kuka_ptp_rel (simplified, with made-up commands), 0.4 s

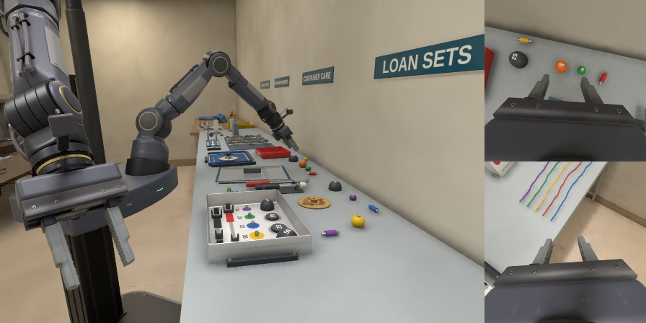R joints -10 26 -47 101 35 14 139, 532 -467 173, 57 -23 -79, -38 -93 0, 51. L joints 18 39 -41 81 47 21 134, 505 641 110, 47 36 -81, 61 -79 0, 63. Torso joints 526. Base. Camera 807 -670 366, -39 89 -24, 92 39 -3

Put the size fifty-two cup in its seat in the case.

R: PTP_REL {A1 -0.06, A2 -0.01, A3 -0.04, A4 0.02, A5 -0.02, A6 -0.01, A7 0.02}
L: PTP_REL {A1 10.38, A2 8.19, A3 -4.34, A4 -17.86, A5 0.92, A6 10.04, A7 7.86}
